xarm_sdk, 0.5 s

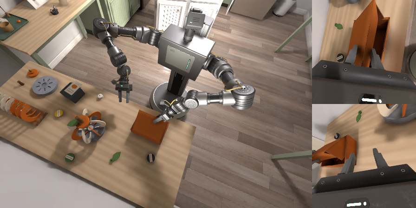R 589 -186 134, 70 40 -60, 24 -91 -33, 50. L 594 80 149, 50 -48 -72, -85 -10 -52, 36. Base. Camera 879 199 1017, -40 -18 -90, -51 86 5
right.set_servo_cartesian([589.1, -185.9, 133.8, -151.0, -46.9, -7.4])
right.set_gripper_position(387)
left.set_servo_cartesian([593.5, 80.4, 149.1, -144.2, -27.0, -101.3])
left.set_gripper_position(280)
base.move(0.0, 0.0, 0.0)

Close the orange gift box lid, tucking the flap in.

right.set_servo_cartesian([590.5, -337.7, 144.9, -137.7, -24.3, -34.7])
left.set_servo_cartesian([579.6, 79.2, 119.4, -133.1, -23.2, -106.0])
left.set_gripper_position(327)
